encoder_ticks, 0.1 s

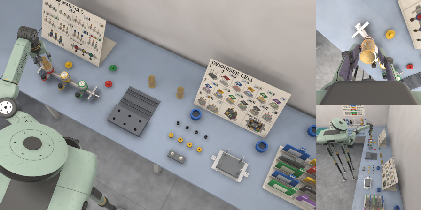R joints -74 105 81 73 78 103 141, 705 347 159, 0 0 -100, 60 -80 0, 52. Torso joints 602. Base. Camera -63 -516 1771, 38 12 -92, 25 -97 -2
1205,3241,2967,2884,2938,3217,3657,52,602,0,0,2048

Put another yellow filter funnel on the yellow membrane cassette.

1212,3254,2961,2869,2931,3229,3661,52,602,0,0,2048
